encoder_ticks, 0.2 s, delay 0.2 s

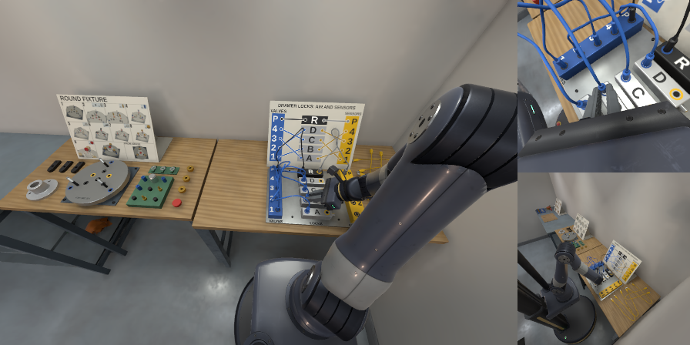R joints 30 30 116 53 57 -140, 387 -18 69, 24 64 -73, 94 -34 1, 12. Torso joints 503. Base. Camera 16 158 663, 63 4 -78, 6 -100 0
2394,2387,3373,2651,2697,455,12,503,0,0,2048

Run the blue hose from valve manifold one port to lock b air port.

2392,2411,3376,2662,2677,433,0,502,0,0,2048
